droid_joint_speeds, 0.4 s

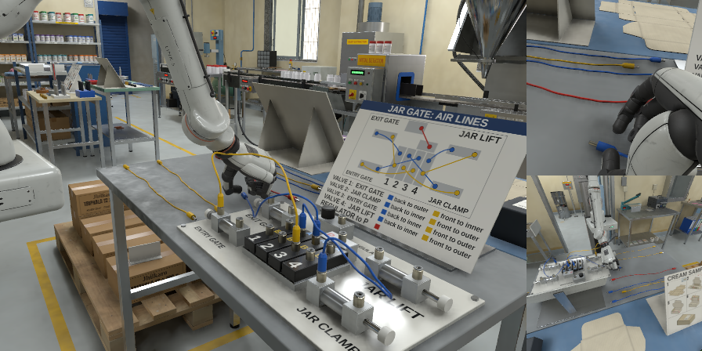R joints 13 40 120 -28 -31 64, 657 -24 18, 16 42 -89, 93 -37 0, 12, tips 24 43 155, 25 90 157, 9 62 105, -14 57 94, -30 55 85. Torso joints 582. Base. Camera -2 -849 390, 63 72 -29, 76 -65 2

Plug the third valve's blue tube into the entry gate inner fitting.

[-0.05, 0.12, -0.04, 0.17, -0.06, -0.10, 0.92, 0.000, 0.000, 0.000, 0.000, 0.000, 0.000, 0.000, 0.000, 0.000, 0.000, 0.000, 0.000, 0.000, 0.000, 0.000, 0.000, 0.000, 0.000, 0.000]
